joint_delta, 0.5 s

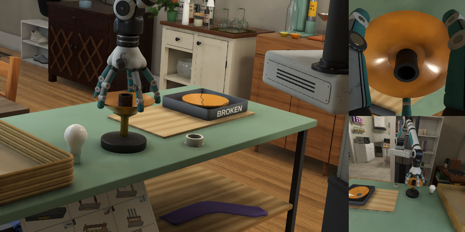R joints -46 50 83 0 47 37, 493 444 139, 0 0 -100, 99 15 0, 158, tips 0 -91 146, 85 -28 147, 52 72 147, -53 72 147, -86 -28 146. Torso joints 796. Camera -991 922 554, 88 -37 -28, -37 -93 7

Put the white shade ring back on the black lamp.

R500474504500522500500t500494496i507498496m505506496r496506496l493498496
